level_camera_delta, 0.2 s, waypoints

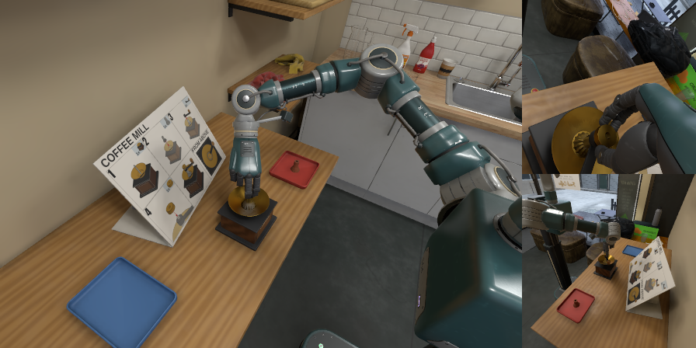R 16 511 495, 0 100 1, 9 1 -100, 22, tips 13 28 124, 24 65 125, 6 65 125, -10 43 56, -22 42 51. Base. Camera 675, 6 68 73, 100 -9 0

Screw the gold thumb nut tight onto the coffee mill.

R500500500499561501485t503515496i500495498m500494497r500500500l501499501 B500500500
